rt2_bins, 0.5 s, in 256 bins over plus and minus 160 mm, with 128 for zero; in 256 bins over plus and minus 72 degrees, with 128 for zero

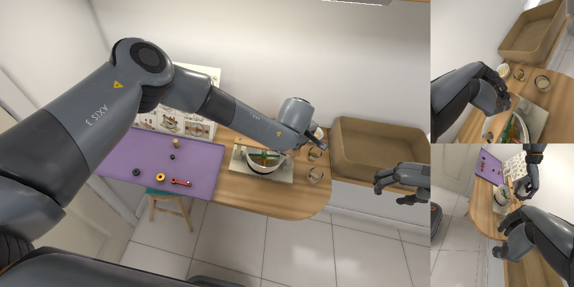R 445 -400 183, 0 -1 -100, 47 88 -1, 35, tips 17 21 123, 26 72 125, 6 73 124, -13 41 67. L 586 -171 164, 0 0 -100, -83 55 0, 20, tips 17 -28 124, 25 -65 124, 6 -65 125, -14 -43 57. Base. Head 11 53. Camera 123 14 714, 59 12 -80, 20 -98 0

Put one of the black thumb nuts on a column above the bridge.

0 128 128 128 128 128 128 162 128 128 128 128 128 128 128 128 128 128 128 128 127 128 120 128 127 129 242 128 128 128 128 128 128 128 128 128 128 128 128 128 128 128 128 128
